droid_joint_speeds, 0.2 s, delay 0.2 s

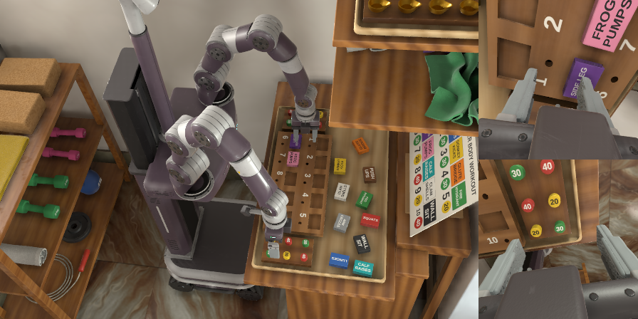R joints 26 11 22 116 0 32 -27, 343 -329 922, -1 1 -100, 0 -100 -1, 94. L joints -10 23 28 110 1 20 -76, 382 129 841, -1 0 -100, -100 -8 1, 54. Torso joints 664. Base. Camera 514 -1093 2443, -18 56 -81, 98 17 -10

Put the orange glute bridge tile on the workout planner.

[0.00, -0.01, 0.00, 0.01, 0.00, 0.00, -0.01, 0.00, 0.09, 0.61, -0.34, -0.87, -0.04, 0.58, 0.49, 0.43, 0.000, 0.000, 0.000, 0.00]
